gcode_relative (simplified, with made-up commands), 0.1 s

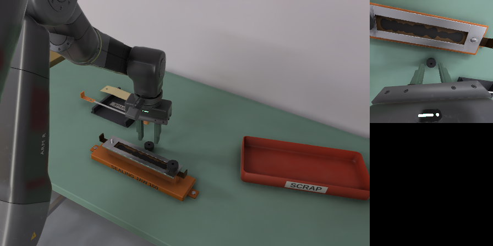R 370 -385 48, 0 0 -100, 67 74 0, 35. Camera -251 -117 666, 66 -40 -64, -48 -88 6

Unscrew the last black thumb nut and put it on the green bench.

G91 G1 X-3.2 Y-0.3 Z12.4 A0.0 B0.0 C-8.8 S34.8
